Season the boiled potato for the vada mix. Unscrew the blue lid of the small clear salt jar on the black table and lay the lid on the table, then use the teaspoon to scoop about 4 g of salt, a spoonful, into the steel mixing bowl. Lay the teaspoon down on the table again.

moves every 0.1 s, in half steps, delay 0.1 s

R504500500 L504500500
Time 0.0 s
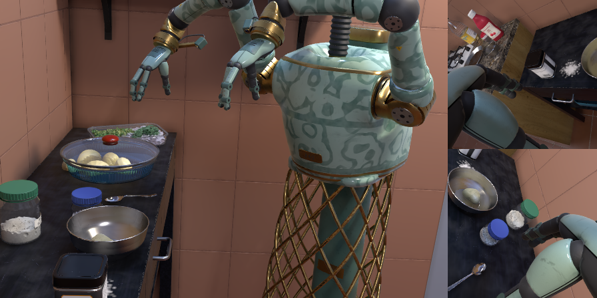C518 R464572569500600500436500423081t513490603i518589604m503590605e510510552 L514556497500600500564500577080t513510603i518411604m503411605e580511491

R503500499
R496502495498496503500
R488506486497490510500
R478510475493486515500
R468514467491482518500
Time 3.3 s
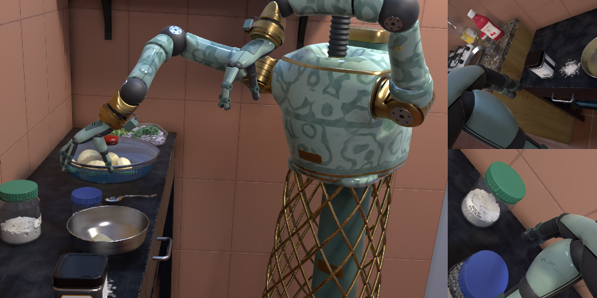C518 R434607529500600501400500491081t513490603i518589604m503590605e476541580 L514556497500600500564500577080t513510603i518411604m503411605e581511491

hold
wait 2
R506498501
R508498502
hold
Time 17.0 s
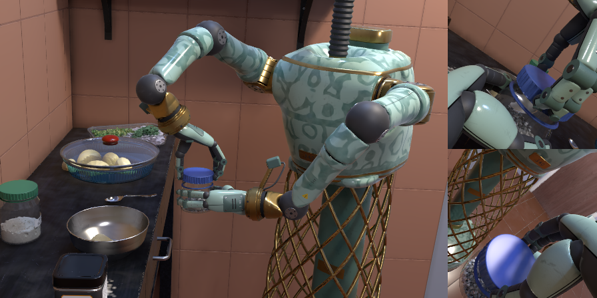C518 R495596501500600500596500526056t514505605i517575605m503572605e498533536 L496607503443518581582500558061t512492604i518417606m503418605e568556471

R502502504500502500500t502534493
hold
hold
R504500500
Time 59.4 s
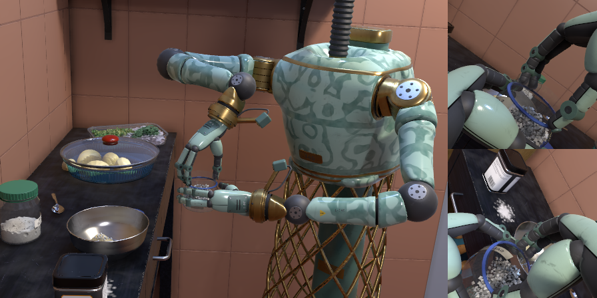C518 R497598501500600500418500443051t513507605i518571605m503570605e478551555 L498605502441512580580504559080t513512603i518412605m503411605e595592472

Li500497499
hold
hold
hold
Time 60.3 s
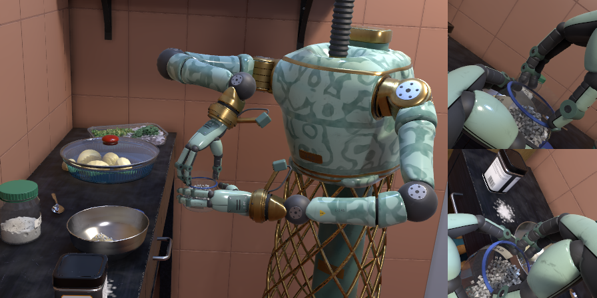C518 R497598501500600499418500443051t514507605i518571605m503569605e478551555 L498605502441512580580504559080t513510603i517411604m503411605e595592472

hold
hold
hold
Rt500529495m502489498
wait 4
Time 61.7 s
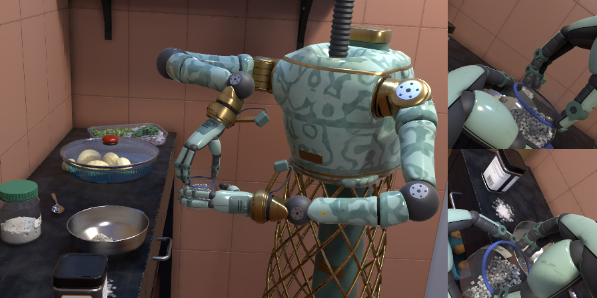C518 R495597502500600499418500442051t513507605i518571605m504570605e477550558 L499605500441512580580504559080t513510603i517411604m503411605e596591471

R456500541500502500500t502530495i499482498 L534492460
R444502539500504500500 L521496477
R432502536502506501500e492514563 L508498495
R421504534502506501500e497516563
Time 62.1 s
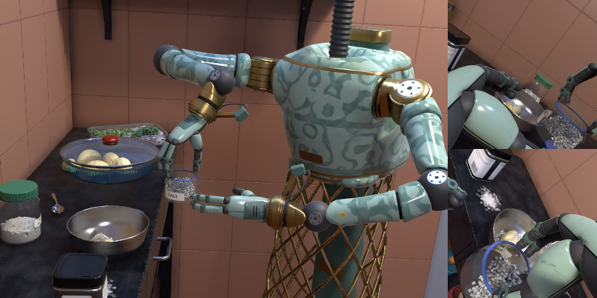C518 R485598510500600500417500444051t513507605i518571605m504570605e474551572 L505603492441511580580504559080t513510603i517411604m503411605e601584466

R417506534500506500500
R415504533500506500500
R415504533500506500500
R415504533501506503500
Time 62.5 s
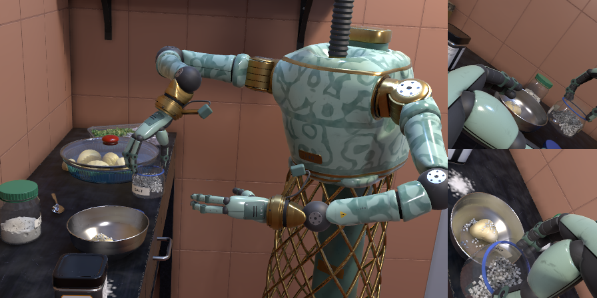C518 R466599518501600500415501447051t513507605i518571605m504570605e474554586 L505603492441512580580504559080t513510603i517411604m503411605e601584466

R416504531501506503500
R416504531499506502500t503530495
R419508530499506502500
R433518525
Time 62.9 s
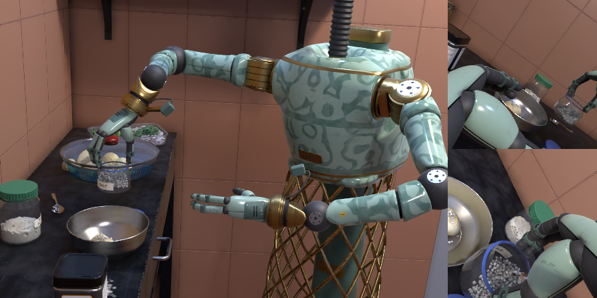C518 R446600525501600500413501451051t513507605i518571605m504570605e475555593 L505603492441512580580504559080t513510603i517411604m503411605e601584466

R453530516502504501500
R475544506502504501500
R493556500499504502500 L504500500
R502560497
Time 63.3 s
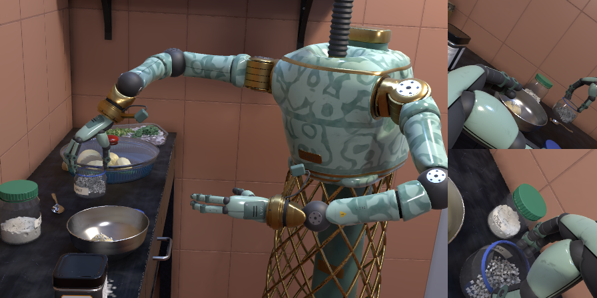C518 R434607529501600501411501454051t514507605i518571605m504570605e475556592 L505603492441512580580504559080t513510603i517411604m503411605e601584466

R502556497500502500500
R503544499e497520482
R503528499
R504518500
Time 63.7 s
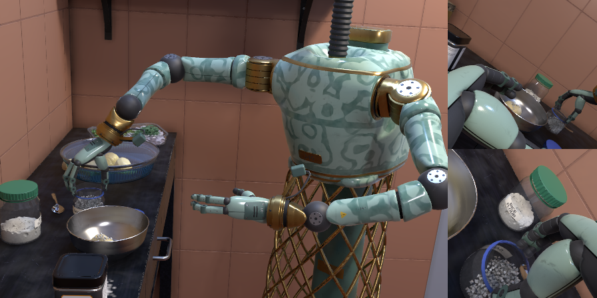C518 R434619528501600500411501455051t514507605i518571605m504570605e475560590 L505603492441512580580504559080t513510603i517411604m503411605e601584466

R504512500
R504506500
hold
hold
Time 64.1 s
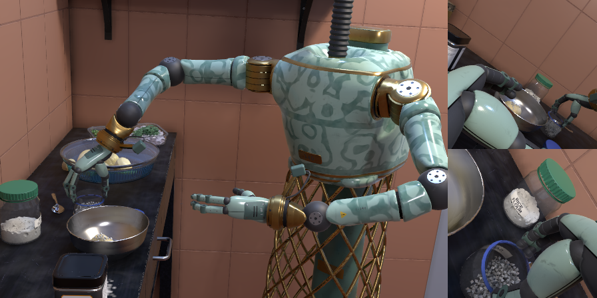C518 R434623528500600500411501455051t514507605i518571605m504570605e475561589 L505603492441512580580504559080t513510603i517411604m503411605e601584466

hold
R502498501
hold
hold
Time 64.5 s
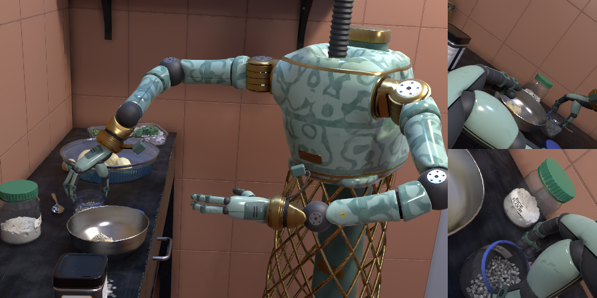C518 R434623528500600500411501455051t514507605i518571605m504570605e475561589 L505603492441512580580504559080t513510603i517411604m503411605e601584466

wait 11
Rt500527495i499483498m500490498
Rt500512499i499492499m500495499
Rt500499500i500501500m500501500
Rt500498500i500502500m500502500
Rt500498500i500503500m500503500
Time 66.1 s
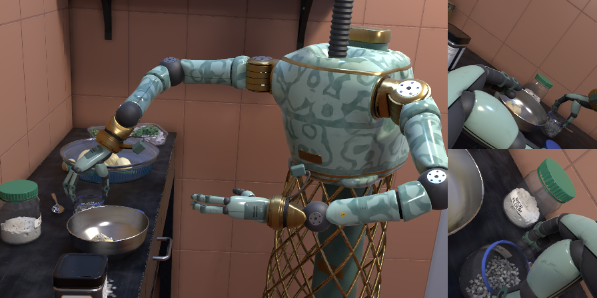C518 R434623528500600500411501455054t514505605i518573605m504571605e475561589 L505603492441512580580504559080t513510603i517411604m503411605e601584466

Rt500497500i500504500m500504500
Rt500492500i500509500m500510500
Rt499489499i500509500m500513500
hold
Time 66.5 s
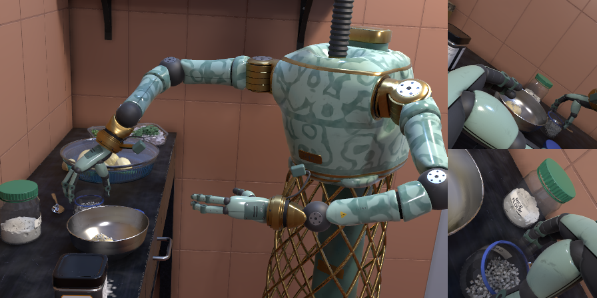C518 R434623528500600500411501455068t514498605i518580606m503579606e475561589 L505603492441512580580504559080t513510603i517411604m503411605e601584466

Ri500504500
Rt500499500
hold
hold
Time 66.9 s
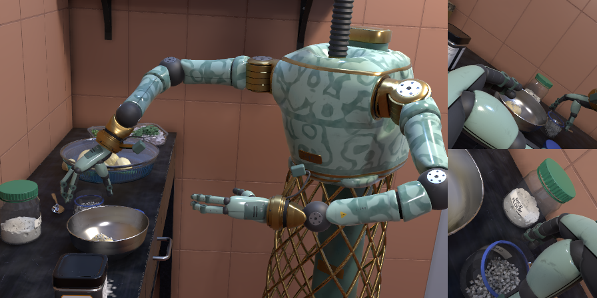C518 R434623528500600500411501455081t513493604i518586605m503586605e475561589 L505603492441512580580504559080t513510603i517411604m503411605e601584466

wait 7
R506472501
R511444504
R526428511499502502500
R541422518
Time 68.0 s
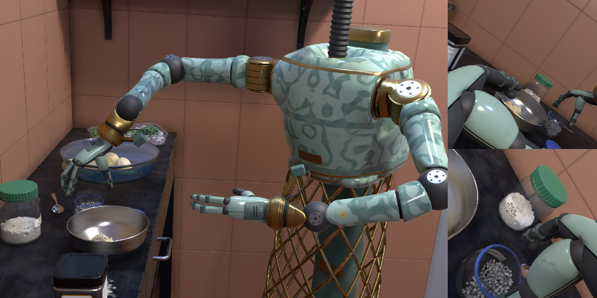C518 R435617528500600500411500455081t513493604i518586605m503586605e475559591 L505603492441512580580504559080t513510603i517411604m503411605e601584466

R551418524
R553424525
R535454516
R513484506
